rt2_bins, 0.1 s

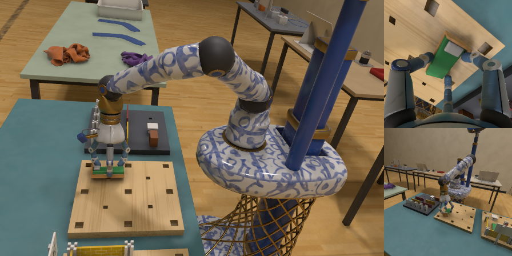R 522 91 29, 0 18 -98, 4 -98 -18, 61, tips 0 -40 147, 33 19 146, -32 19 146. Base. Camera 497 920 692, -22 -83 -51, -98 17 15

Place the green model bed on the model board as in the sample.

0 128 128 127 128 128 128 177 128 128 128 127 127 128 129 127 128 128 128 128
